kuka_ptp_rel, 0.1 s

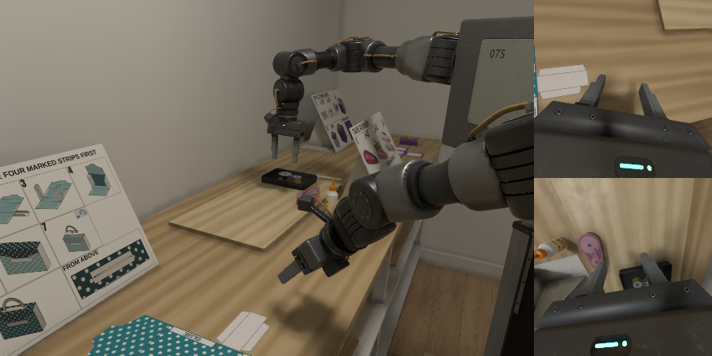R joints 99 90 -106 102 -83 -2 -122, 335 -621 150, 1 0 -100, 69 -73 1, 60. L joints 81 12 -116 97 -21 -20 96, 519 -72 77, 26 -60 -75, -91 -40 0, 60. Torso joints 785. Base. Camera 825 586 491, -32 -90 -30, -94 33 4

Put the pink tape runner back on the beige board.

R: PTP_REL {A1 -0.07, A2 -0.08, A3 -0.01, A4 -0.14, A5 0.07, A6 0.03, A7 -0.06}
L: PTP_REL {A1 -0.02, A2 -0.05, A3 0.00, A4 -0.13, A5 -0.01, A6 0.09, A7 -0.01}
